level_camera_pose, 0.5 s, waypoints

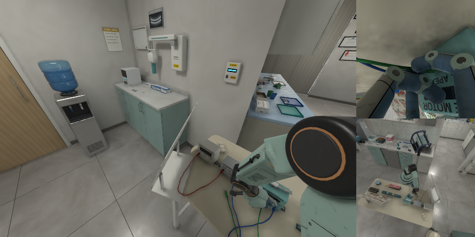R 393 633 259, 59 81 -5, 61 -41 68, 14, tips 0 28 100, 6 -1 129, -11 -1 128. Base. Camera 1521, 0 52 85, 100 0 0
R598658315559581495561459568014t500500500i500500500m500500500 B500500500

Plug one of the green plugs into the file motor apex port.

R601658317562578498558456568000i493501497m508503496
